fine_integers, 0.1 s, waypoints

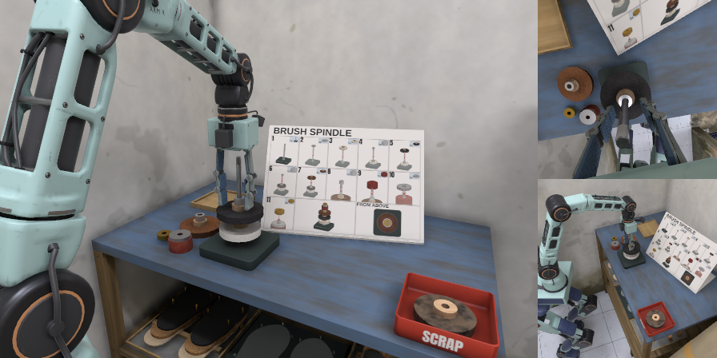R 459 210 143, 0 0 -100, 44 -90 0, 54. Base. Camera 22 -424 443, 61 72 -31, 76 -65 0
45880,21002,14340,30572,7128,46,5429,0,0,0

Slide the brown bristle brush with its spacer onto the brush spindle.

43061,20764,16340,30526,7262,43,5429,-25,-29,0
